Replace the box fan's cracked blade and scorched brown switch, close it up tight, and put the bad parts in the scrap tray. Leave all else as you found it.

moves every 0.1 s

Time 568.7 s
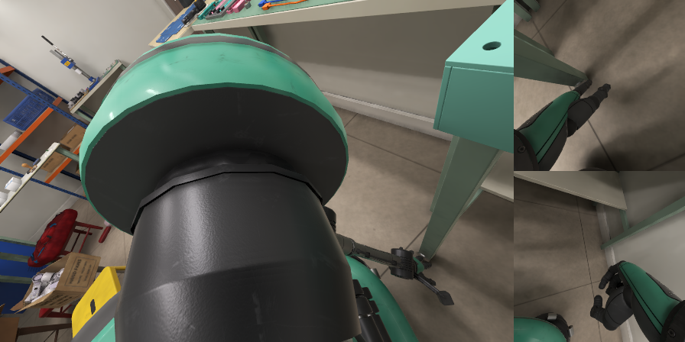C545 R546631189467594493593532484005t518532606i518561608m507544574r490540566l479539560e471587145 L513728273460586470431450448048t569412586i535354593m505344599r477352594l451377583e475600283 E580549

L503494502m500492487
L503494502m500492487
L503494502502500497500
L503494502m500492486e491499505
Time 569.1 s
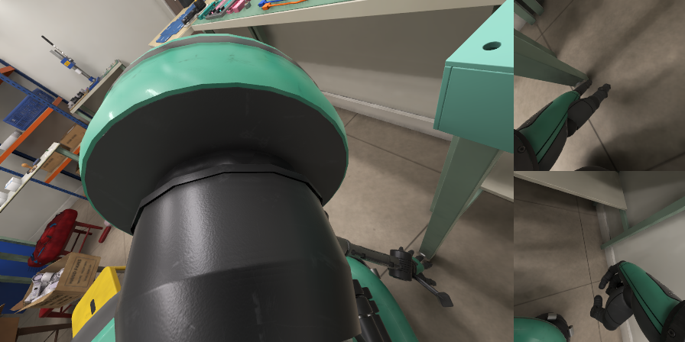C545 R546631189467594493593532484005t518532606i518561608m507544574r490540566l479539560e471587145 L513726273461588471430452447048t569412586i535354593m505344599r477352594l451377583e471599283 E580549

L503495503e494500505
Lm500491485
Lm500491485
Lm500491484
hold
Lm500491483
Lm500490482
hold
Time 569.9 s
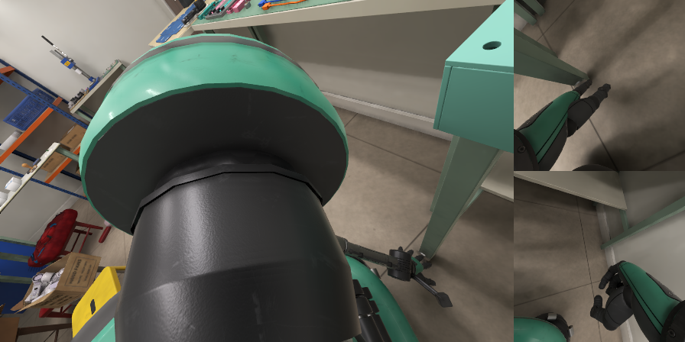C545 R546631189467594493593532484005t518532606i518561608m507544574r490540566l479539560e471587145 L512726273461587471430452447049t569412586i535354593m506343597r477352594l451377583e470599284 E580549

hold
L505495503m499491483
L505493503501500497500m499492484
L504490503501500496500m500492484
L504488504501500496500m500492484
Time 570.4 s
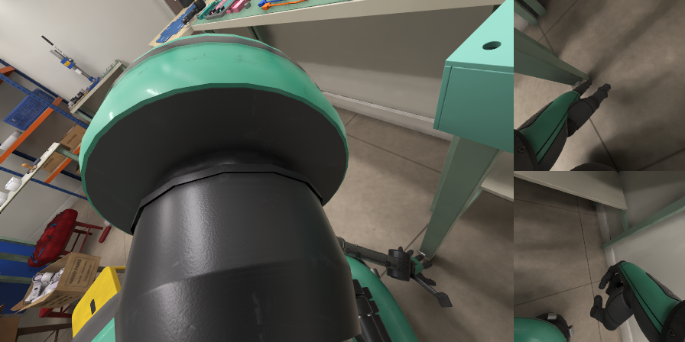C545 R546631189467594493593532484005t518532606i518561608m507544574r490540566l479539560e471587145 L512724272462588471430452447049t569412586i535354593m505342597r477352594l451377583e467599285 E580549

L504485504501500496500m500492484
L504482504501500495500m500492484
L503480504500500494500m500492484e478494512
L503479504500500494500e479493514
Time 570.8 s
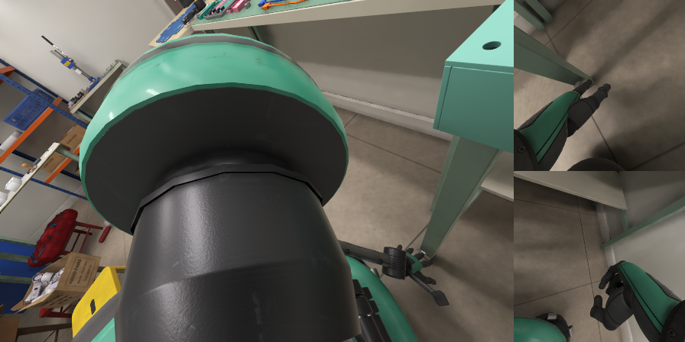C545 R546631189467594493593532484005t518532606i518561608m507544574r490540566l479539560e471587145 L512718273466589470428455448049t569412586i535354593m505343598r477352594l451377583e459597288 E580549

L503477504500500494500
L503476503500500494500
L503476504499500493500m500491483
L502477504498500492500m500491483
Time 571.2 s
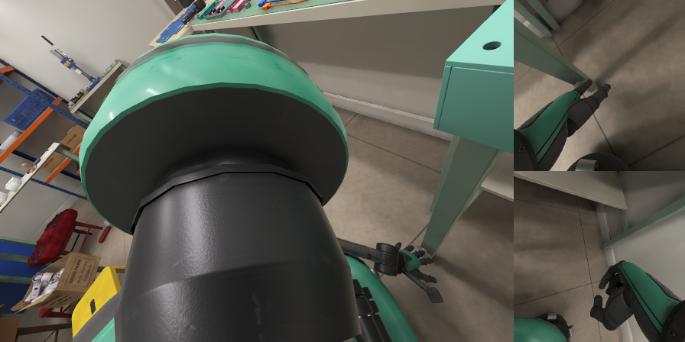C545 R546631189467594493593532484005t518532606i518561608m507544574r490540566l479539560e471587145 L512709273472590468425458448049t569412586i535354593m505343598r477352594l451377583e450594293 E580549

L502478505497500492500m501491483
L503479505497500492500m501491483
L503481504498500493500m501491483
L503483504499499494500m501491483
